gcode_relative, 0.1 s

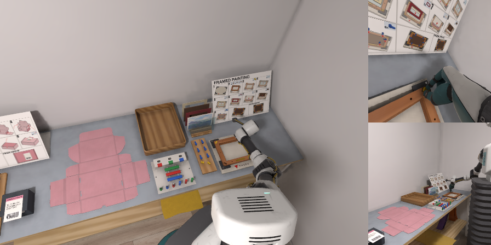R 324 -710 45, -3 5 -100, 24 -97 -6, 0, tips 17 39 124, 18 55 126, 6 45 63, -11 43 56, -22 42 51. Base. Camera 40 169 1292, 40 -42 -82, -66 -75 6

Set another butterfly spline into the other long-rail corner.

G91 G1 X0.0 Y1.6 Z0.0 A-2.9 B-1.2 C0.0 S0.0
